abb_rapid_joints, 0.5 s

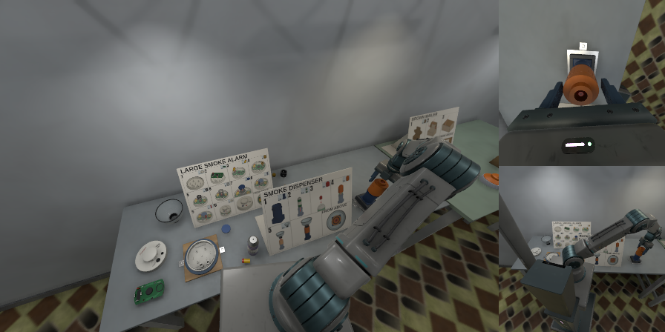R joints 61 57 17 67 -16 58 -154, 460 -516 148, 1 -1 -100, -93 -36 -1, 73. Torso joints 593. Base. Camera 4 143 806, 70 -6 -72, -9 -100 0
MoveAbsJ [61.4,56.5,17.2,67.2,-16.4,57.8,-154.4], vmax, fine, tool0;
g_MoveTo 72.9;
Set_torso [592.7];
Set_base [0.0,0.0,0.0];

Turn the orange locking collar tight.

MoveAbsJ [61.1,56.6,16.7,67.1,-16.0,57.7,-152.8], vmax, fine, tool0;
g_MoveTo 53.7;
